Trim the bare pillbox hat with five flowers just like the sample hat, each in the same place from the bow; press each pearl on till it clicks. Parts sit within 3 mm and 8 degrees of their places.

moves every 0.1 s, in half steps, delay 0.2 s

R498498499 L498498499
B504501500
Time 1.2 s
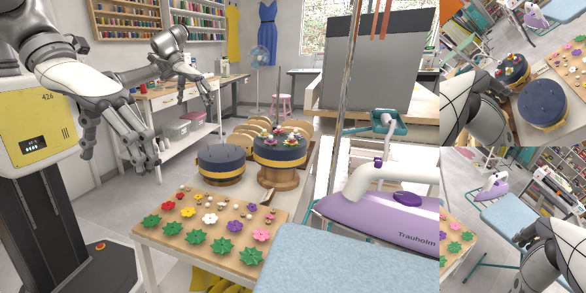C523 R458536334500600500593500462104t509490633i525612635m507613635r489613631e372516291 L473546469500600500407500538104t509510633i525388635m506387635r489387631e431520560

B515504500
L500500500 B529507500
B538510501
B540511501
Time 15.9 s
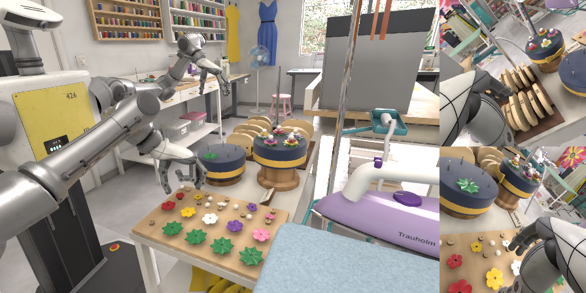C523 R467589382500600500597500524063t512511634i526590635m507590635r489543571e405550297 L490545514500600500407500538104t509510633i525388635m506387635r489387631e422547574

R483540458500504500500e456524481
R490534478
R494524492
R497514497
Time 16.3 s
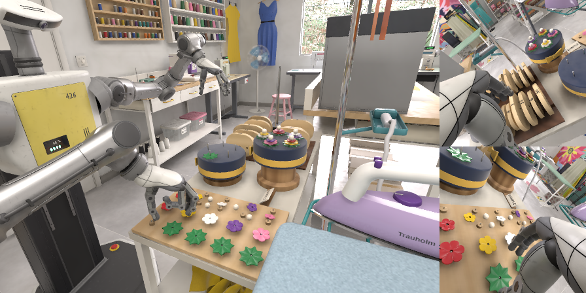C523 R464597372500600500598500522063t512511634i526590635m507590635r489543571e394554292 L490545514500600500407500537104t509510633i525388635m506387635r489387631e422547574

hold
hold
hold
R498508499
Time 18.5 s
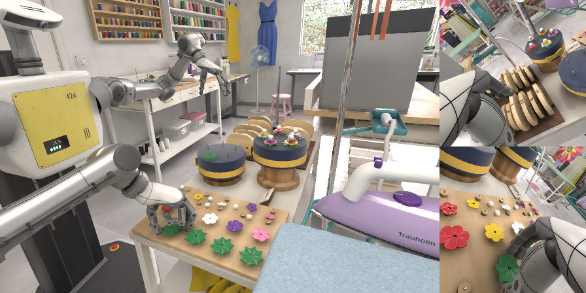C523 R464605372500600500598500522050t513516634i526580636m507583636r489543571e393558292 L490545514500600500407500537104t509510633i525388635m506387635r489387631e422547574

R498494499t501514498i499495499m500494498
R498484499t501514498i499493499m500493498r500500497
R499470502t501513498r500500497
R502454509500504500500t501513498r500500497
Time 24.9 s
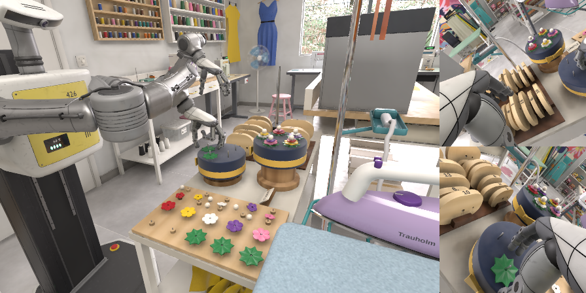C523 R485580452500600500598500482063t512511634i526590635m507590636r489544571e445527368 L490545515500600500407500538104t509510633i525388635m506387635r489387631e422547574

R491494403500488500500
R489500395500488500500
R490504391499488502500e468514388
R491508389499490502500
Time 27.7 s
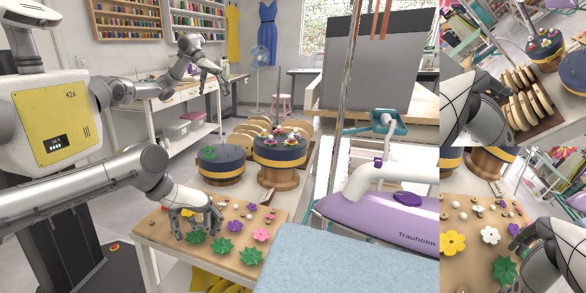C523 R480603364500600500598500518063t512511634i526590635m507590636r489544571e399542292 L490545514500600500407500538104t509510633i525388635m506387635r489387631e421547574

hold
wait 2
Rt501504500i500496500m500496500
Rt501505500i500495500m500495500
Rt501505500i500495500m500495500
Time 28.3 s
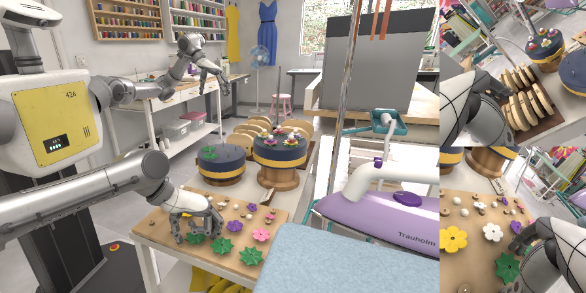C523 R480605364500600500598500518062t512512634i526589635m507590636r489544571e399543292 L490545514500600500407500537104t509510633i525388635m506387635r489387631e421547574

Rt501504500i500495500m500495500
Rt501504500i500495500m500494500
Rt501504500i500495500m500494500
Rt500499500i499501500m500494500
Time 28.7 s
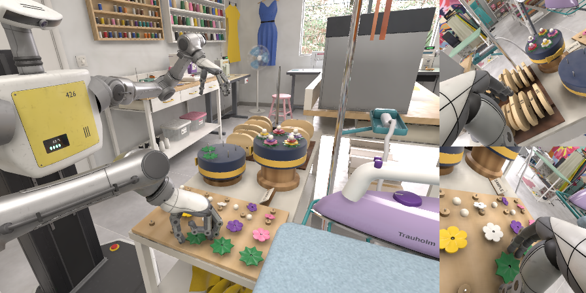C523 R480605364500600500598500518051t513516634i526583635m507583636r489544571e399543292 L490545514500600500407500537104t509510633i525388635m506387635r489387631e421547574

Rt500504500i499499500m500499499
Rt501510499i499496499m500498498r500500498
Rt501516498i500493499m500496498r500500497
R498494499t501514498m500494498r500500497
R498484499t501514498i499493499m500493499r500500497
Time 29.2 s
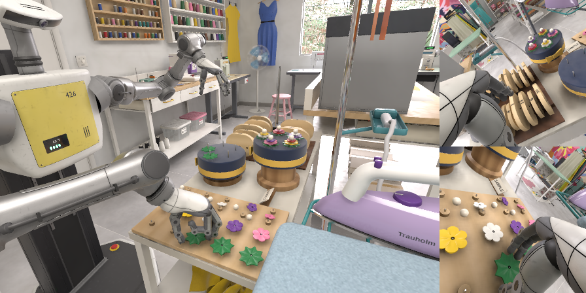C523 R480605364500600500598500518049t513517634i526583635m507581635r489544569e399543292 L490545514500600500407500538104t509510633i525388635m506387635r489387631e421547574

R499468504t501513498r500500497
R500452513t501513498r500500497
R504442530t501513498r500501497
R509440555t501513498r500501497
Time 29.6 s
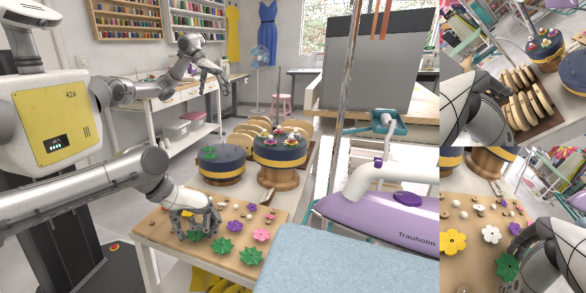C523 R480601364500600500598500519048t513518634i526582635m507581635r489544566e400540292 L490545514500600500407500538104t509510633i525388635m506387635r489387631e421547574

R515444575t501513498r500501497
R519448591t501513498r500501497
R519454597t501513498
R520458602t501513498r500501498
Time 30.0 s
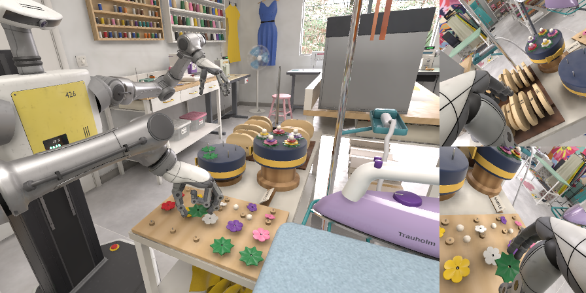C523 R482589377500600500598500518048t513518634i526582635m507581635r489545562e411535300 L490545514500600500407500537104t509510633i525388635m506387635r489387631e421547574

R519464604t501513498
R519468606t501513498
R519472604t501513498
R521472606501502498500t501513498
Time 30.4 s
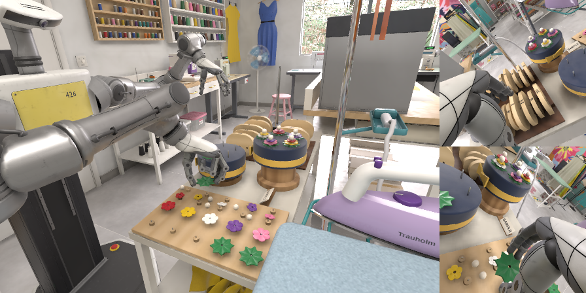C523 R486582398499600500598501518048t513518634i526582635m507581635r489546560e426531316 L490545514500600500407500537104t509510633i525388635m506387635r489387631e421547574

R521474606t501513498e555492597
R521478606t501513498
R521480606t501513498
R521482606t501513498
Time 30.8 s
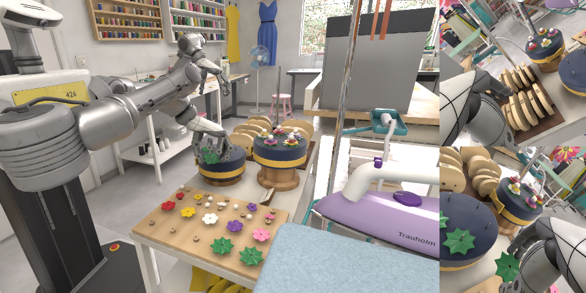C523 R491577420500600500598501517048t513518634i526582635m507581635r489546560e438528335 L490545515500600500407500537104t509510633i525388635m506387635r489387631e421547574

R520486608t501513498
R520490608t501513498
R518494601t501513498e521500606
R516498588502502499500t501513498
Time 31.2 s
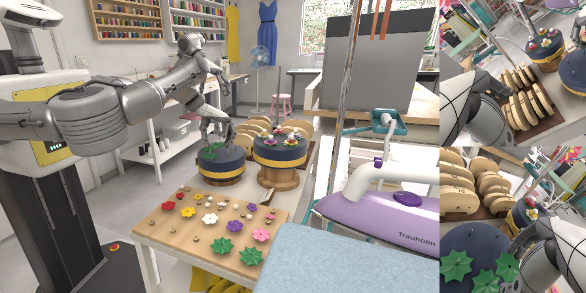C523 R495574442499600499598501517048t513518634i526582635m507581635r489546560e444524357 L490545514500600500407500537104t509510633i525388635m506387635r489387631e422547574

R512506566t501513498
R508512542t501513498
R504516522t501513498
R502512509t501513498
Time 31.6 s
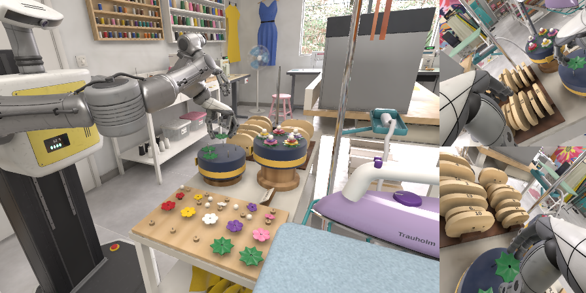C523 R499575459499600500599501517048t513518634i526582635m507581635r489546560e445525372 L490545515500600500407500537104t509510633i525388635m506387635r489387631e422547574

R498506499t501513498
R499502498t501513498
Rt501513498
Rt501513498
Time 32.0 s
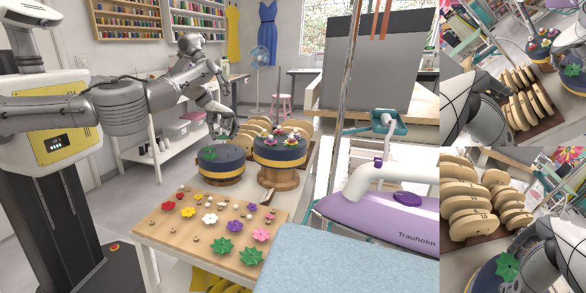C523 R499577461499600500599501517048t513518634i526582635m507581635r489546560e445526373 L490545514500600500407500538104t509510633i525388635m506387635r489387631e422547574

Rt501513498
R496498499t501513498
R495500496t501513498
R495504496t501513498
R497506497t501513498
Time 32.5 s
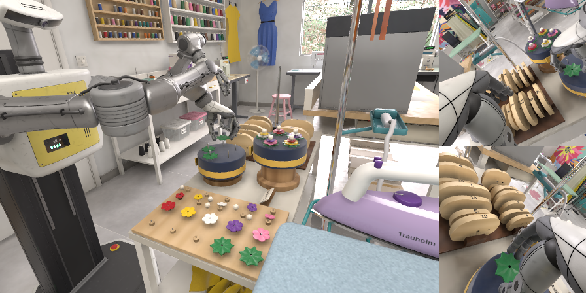C523 R499577461500600500599500517048t513518634i526582635m507581635r489546560e445526373 L490545514500600500407500537104t509510633i525388635m506387635r489387631e422547574

R498508499t500513498
R498508499t500513498
R496508499t500513498
R496508499t500513498
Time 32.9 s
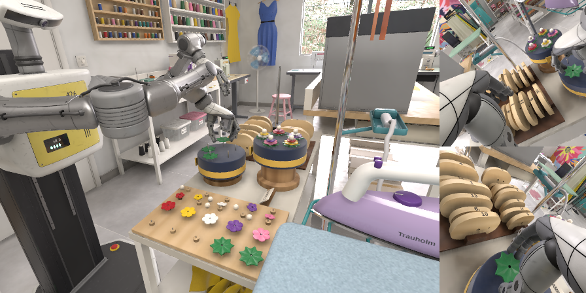C523 R499579461500600500599500517048t513518634i526582635m507581635r489546560e445527373 L490545514500600500407500538104t509510633i525388635m506387635r489387631e422547574

R498508499t500513498
R498508499t500513498
R496506499t500513498
R496504499t500513498
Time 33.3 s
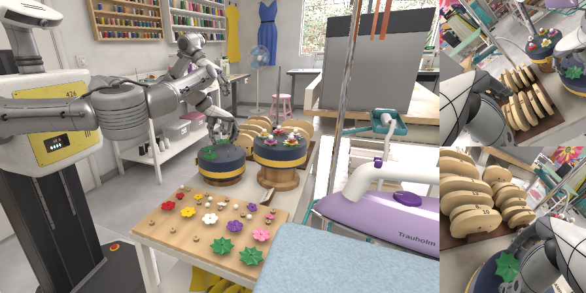C523 R499581461500600500599500517048t513518634i526582635m507581635r489546560e445528373 L490545514500600500407500537104t509510633i525388635m506387635r489387631e422547574

Rt500513498
Rt500513498
Rt500513498
Rt500507499i500496499m500497499
Rt500501500i500499500m500499500
Rt500499500i500501500m500501500
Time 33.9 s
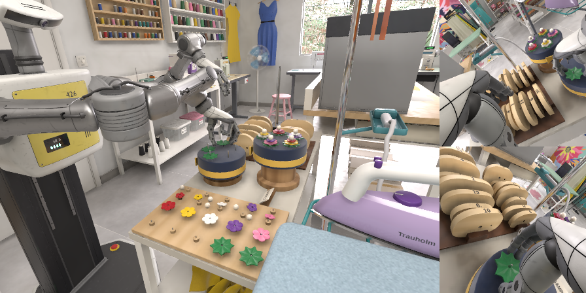C523 R499582461500600500599500517048t513517634i526582635m507581635r489546560e445529373 L490545514500600500407500538104t509510633i525388635m506387635r489387631e422547574

hold
Rt500499500i500501500m500501500
Ri500502500m500501500
Rt499496500i500505500m500505500r500500501
Rt499495500i500506500m500508500r500498505
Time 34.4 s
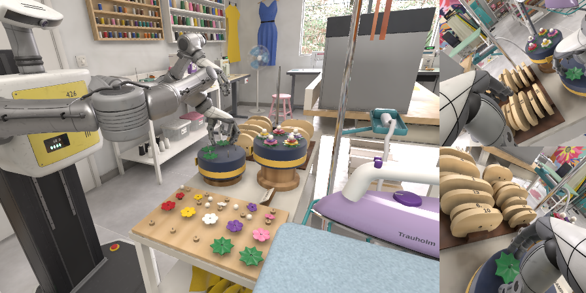C523 R499582461500600500599500517052t513515634i526584635m507582636r489546560e445529373 L490545514500600500407500537104t509510633i525388635m506387635r489387631e422547574

Rt499496500r500499506
Rt500499500r500499506
Rr500499506
Rr500499505
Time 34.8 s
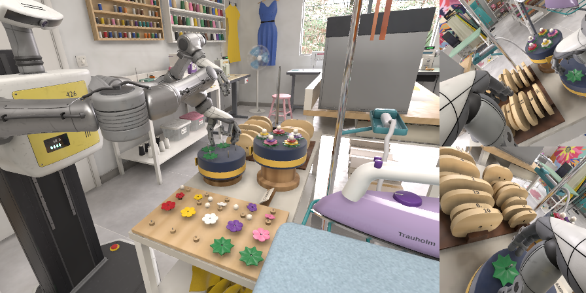C523 R499582461500600500599500517063t512511634i526590635m507590636r489545565e445529373 L490545514500600500407500538104t509510633i525388635m506387635r489387631e422547574

R498492499
R498482499
R497474495500506500500r500500501
R497470489500514500500
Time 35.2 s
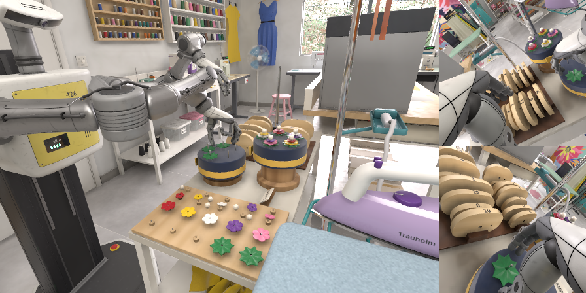C523 R499581461500600500599500517063t512511634i526590635m507590636r489544571e445528373 L490545514500600500407500537104t509510633i525388635m506387635r489387631e422547574

R499470477500522500500
R501472461500528500500e500484494
R504476443498534499500e499490483
R504480430498536499500
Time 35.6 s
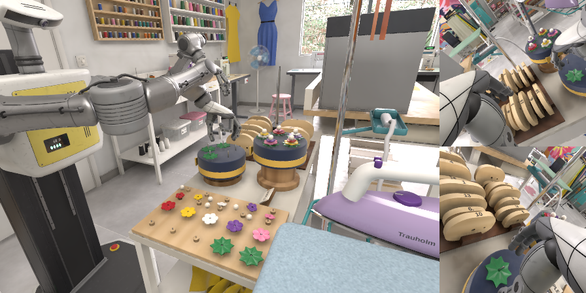C523 R499575456500600501600500503063t512511634i526590635m507590636r489544571e445524372 L490545515500600500407500538104t509510633i525388635m506387635r489387631e422547574

R505486420500538500500
R505496414500540500500
R508494409498540501500
R509496407498538501500
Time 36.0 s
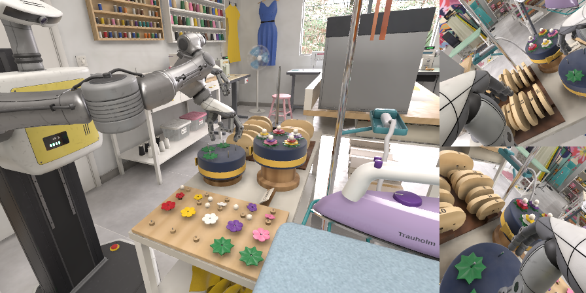C523 R501573443500600501598500480063t512511634i526590635m507590636r489544571e445522364 L490545514500600500407500538104t509510633i525388635m506387635r489387631e421546574

R507500404498538501500
R505504404498538499500e493510460
R506506402500540500500
R509508400499540502500
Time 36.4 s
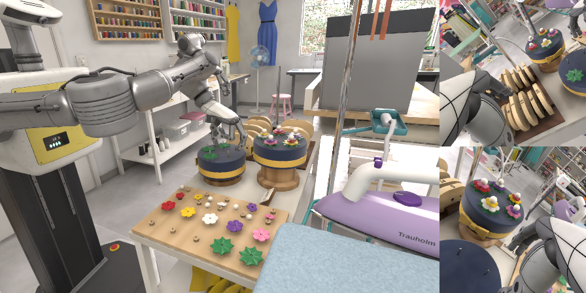C523 R503573424500600500589500454063t512511634i526590635m507590636r489544571e443521355 L490545514500600500407500538104t509510633i525388635m506387635r489387631e421546574

R509508400498538501500
R506512402498538501500e489496466
R507514400498540499500e489488467
R509514400500540500500
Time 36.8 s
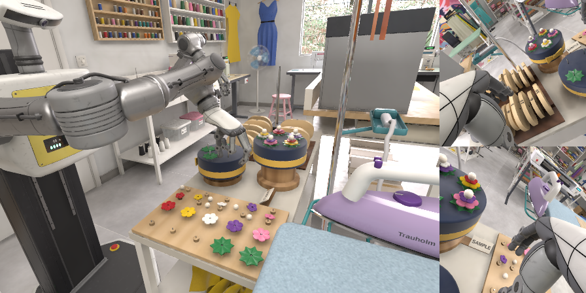C523 R505575404500600500573500431063t512511634i526590635m507590636r489544571e441522346 L490545514500600500407500538104t509510633i525388635m506387635r489387631e421547574

R508516402500538500500e490492472
R506518402499538502500e490488476
R505520404498538499500
R507522406498540499500
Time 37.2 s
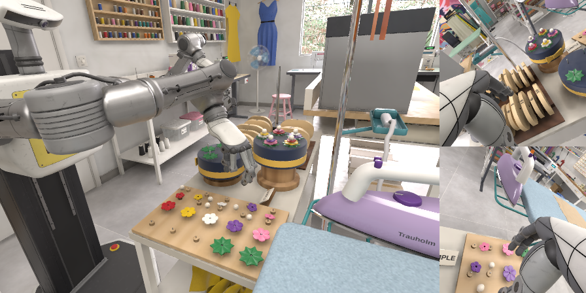C523 R508579384500600501551501414063t512511634i526590635m507590636r489544571e439520338 L490545514500600500407500537104t509510633i525388635m506387635r489387631e422547574

R506528410498538499500
R507530412500538500500
R506536416500538500500
R504538422500538500500
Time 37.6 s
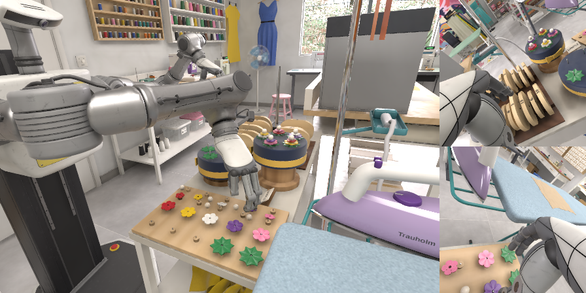C523 R510584365500600500526500403063t512511634i526590635m507590636r489544571e437523334 L490545514500600500407500538104t509510633i525388635m506387635r489387631e421547574

R503542434498536499500
R502542451498532499500
R501538467498526499500
R499530483498518499500
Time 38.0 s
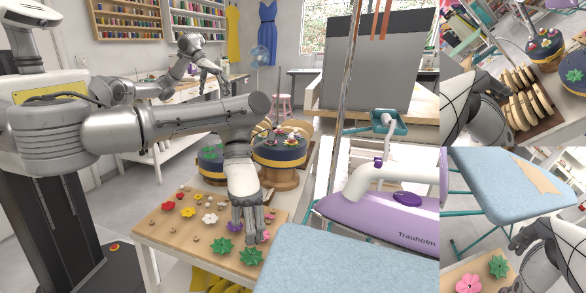C523 R512592351500600501500501400063t512511634i526590635m507590636r489544571e437528334 L490545514500600500407500537104t509510633i525388635m506387635r489387631e421547574

R498522493498510499500
R497514497500504500500
R496508499
hold
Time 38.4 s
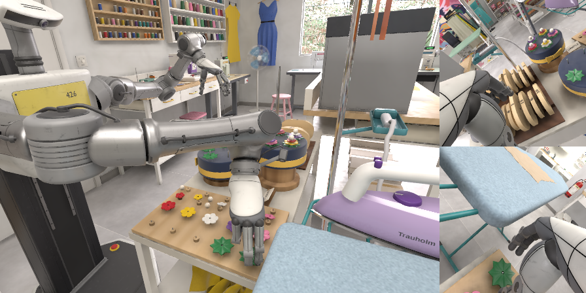C523 R512598347499600500488500401063t512511634i526590635m507590636r489544571e438532337 L490545514500600500407500537104t509510633i525388635m506387635r489387631e421547574

hold
hold
R498506501
R496516501
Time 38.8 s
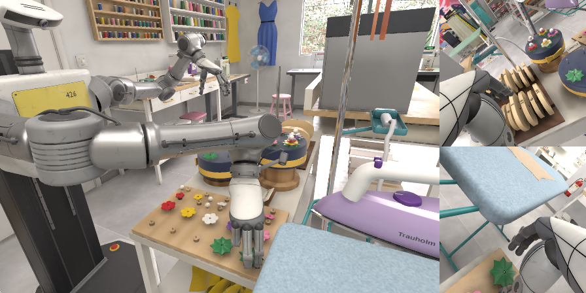C523 R512599347499600500488500401063t512511634i526590635m507590636r489544571e438532336 L490545514500600500407500538104t509510633i525388635m506387635r489387631e421547574

R496522501
R496522499
R498516499
R496510499
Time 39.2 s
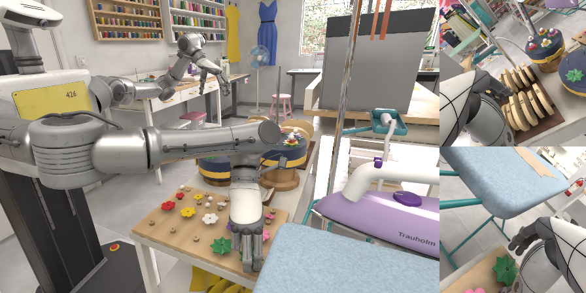C523 R512603348499600500488500401063t512511634i526590635m507590636r489544571e438535337 L490545514500600500407500537104t509510633i525388635m506387635r489387631e421547574

hold
hold
hold
Rt501504500i500496500m500496500
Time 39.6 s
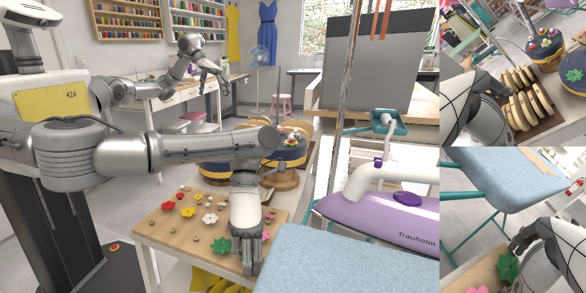C523 R512605348499600500488500401063t512511634i526590635m507590636r489544571e438535337 L490545514500600500407500538104t509510633i525388635m506387635r489387631e421547574

Rt501505500i500495500m500495500
Rt501505500i500495500m500495500
Rt501504500i500495500m500495500
Rt501504500i500495500m500495500
Ri500495500m500495500
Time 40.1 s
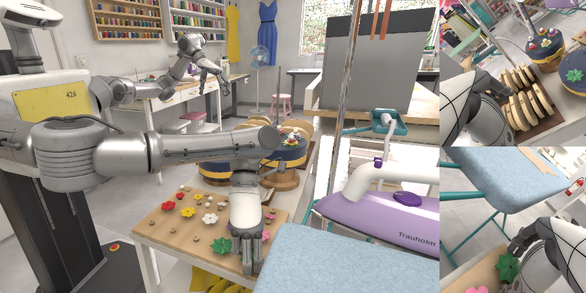C523 R512605348499600500488500401052t513517634i526584635m507585636r489544571e438535337 L490545514500600500407500537104t509510633i525388635m506387635r489387631e421547574

Rt500499500i500495500m500500499
R498498499t500504500i499499500m500498499
Rt501510499i499497500m499495499r500500497
Rt501514498i499496499m499493499
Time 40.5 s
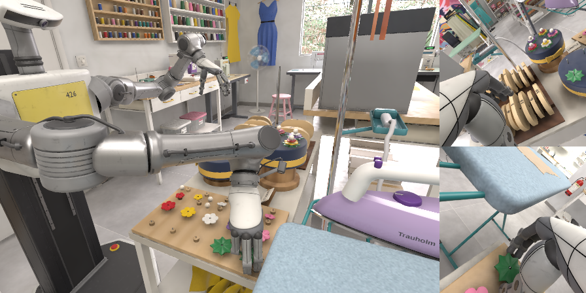C523 R512605347499600500488500401050t513516634i526581635m507583635r489544571e438535337 L490545514500600500407500538104t509510633i525388635m506387635r489387631e421547574

R498492499t501513498i500494499r500500497
R496482499t501513498i500493499m500492498r500500497
R496468501501496498500t500513498r500500497
R497458503501488498500t500513498i499493499r500500497
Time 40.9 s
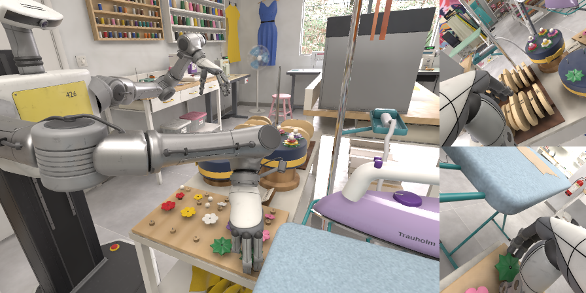C523 R512604347499600500488500401047t513519634i526581635m507582635r489544568e438535337 L490545514500600500407500537104t509510633i525388635m506387635r489387631e421547574

R499450512500480500500t500513498r500501497
R497446524500472500500t500513498r500501497e497472489
R497446537500466500500t500513498r500501497e497478489
R497450545500462500500t500513498r500501497e498476493
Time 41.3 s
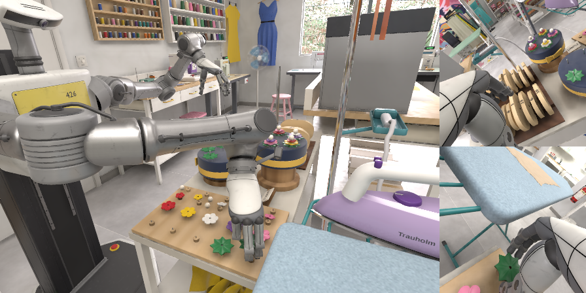C523 R512594350500600500501500400047t513519634i526581635m507582635r489545564e437529334 L490545514500600500407500538104t509510633i525388635m506387635r489387631e422547574

R499454554502462501500t500513498
R497466560502462501500t500513498r500501499
R499466560500462500500t500513498
R498468562500460500500t500513498
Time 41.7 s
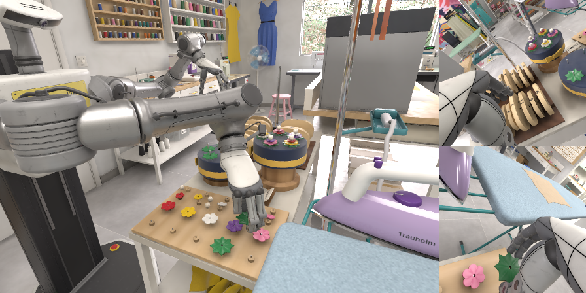C523 R511585361500600500527500404047t513519634i526581635m507582635r489546561e436523332 L490545514500600500407500537104t509510633i525388635m506387635r489387631e421547574

R496470563502460501500t500513498
R497474568502460501500t500513498
R497478568502462501500t500513498
R498478570501462498500t500513498
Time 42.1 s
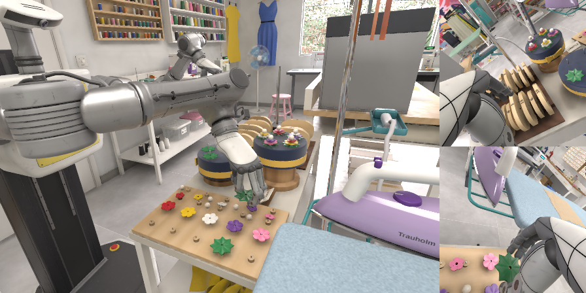C523 R511580374499600500553500415047t513519634i526581635m507582635r489546561e437519334 L490545514500600500407500538104t509510633i525388635m506387635r489387631e421547574

R498480570502460499500t500513498
R496482572502460501500t499513498
R496482570502460501500t499513498
R498484570501462498500t499513498
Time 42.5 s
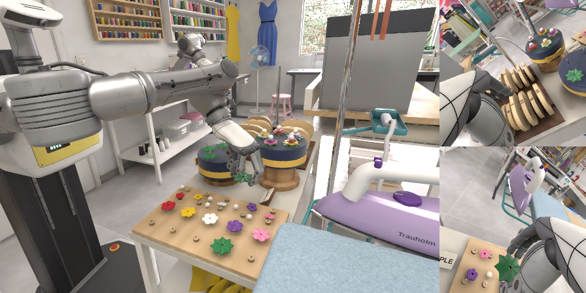C523 R511576389499600500575500433047t513519634i526581635m507582635r489546561e438516337 L490545514500600500407500537104t509510633i525388635m506387635r489387631e421547574

R498486570501462498500t499513498e508504521
R497488572502460501500t499513498e510506524
R498490570502460501500t499513498e510508524
R498490570502460499500t499513498e510508524
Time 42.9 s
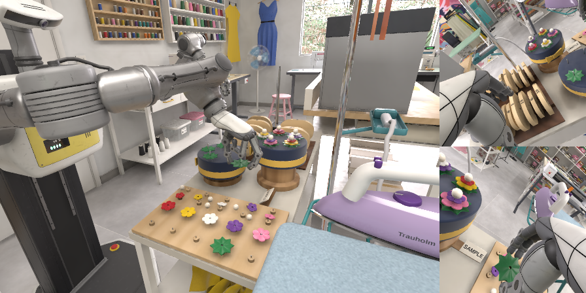C523 R511574404499600500590500457047t513519634i526581635m507582635r489546561e439516342 L490545514500600500407500538104t509510633i525388635m506387635r489387631e421547574

R496492570502462499500t499513498
R496492570502462499500t499513498
R496494570500460500500t499513498
R497496568501460498500t499513498m500493499
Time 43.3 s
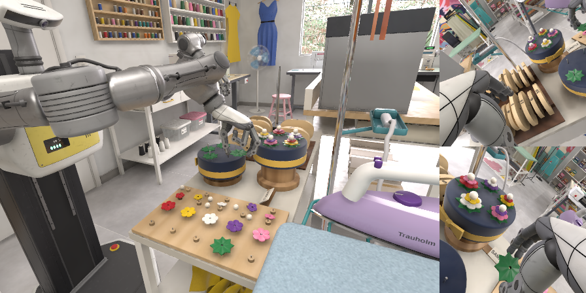C523 R511572418499600500599501483047t513519634i526581635m507582635r489546561e441517347 L490545514500600500407500537104t509510633i525388635m506387635r489387631e422547574

R497498566502462499500t499513498
R498498564502462499500t499513498
R498500562502462501500t499513498
R497502560502460501500t498513498
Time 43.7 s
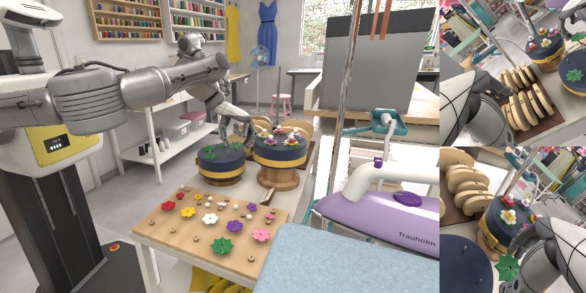C523 R510572432500600499599500511047t513519634i526581635m507582636r489546561e443518353 L490545514500600500407500537104t509510633i525388635m506387635r489387631e422547574

R496504555502460499500t498513498
R497508551502460499500t498513498
R498510541502464499500t498513498
R497510530502468501500t498513498
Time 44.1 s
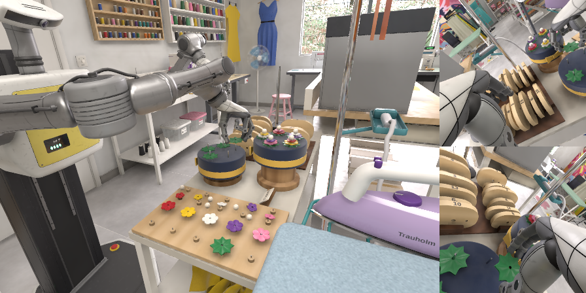C523 R510573444499600500592501539047t513519634i526581635m507582636r489546561e444522358 L490545514500600500407500537104t509510633i525388635m506387635r489387631e422547574

R497510518502476501500t498513498
R497510510501482498500t498513498
R497508503501488498500t498513498
R498508499t498513498
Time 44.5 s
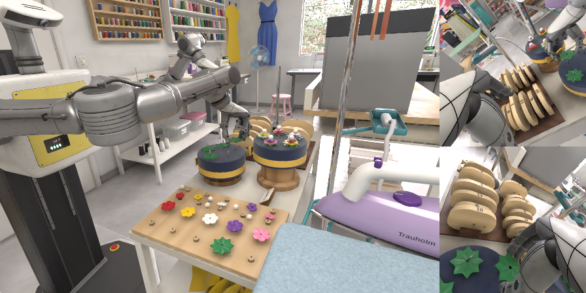C523 R510576449499600500584501555047t513519634i526581635m507582636r489546561e445527360 L490545514500600500407500537104t509510633i525388635m506387635r489387631e422547574

R498506499t498513498
Rt498513498
Rt498513498
Rt498513498
